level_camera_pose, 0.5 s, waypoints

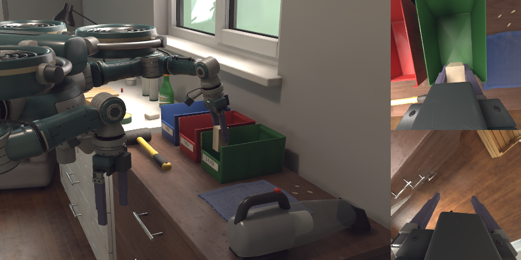R -174 482 885, 0 100 0, -34 0 -94, 80. L 89 476 1355, 22 97 11, 43 0 -90, 36. Camera 1445, 0 32 95, 100 -1 0
R457620471500600500466500406080 L522619589522597511543500410036

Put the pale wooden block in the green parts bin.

R456620471 L527637591523597511543500410028
